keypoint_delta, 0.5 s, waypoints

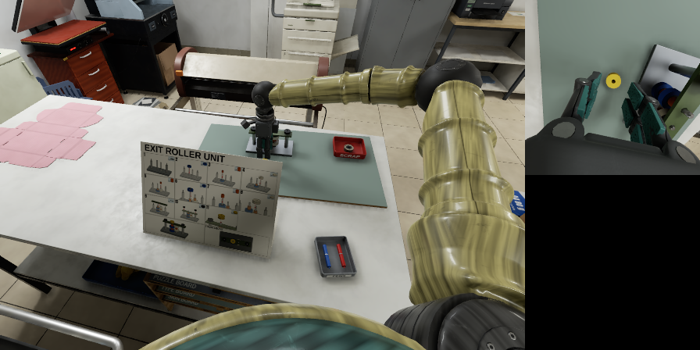R 9 635 755, 0 100 0, 17 0 99, 47. Base. Head -24 46. Camera 722, 0 72 70, 100 0 0

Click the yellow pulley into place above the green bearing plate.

R499558502502499499499499500 B500500500 E500500
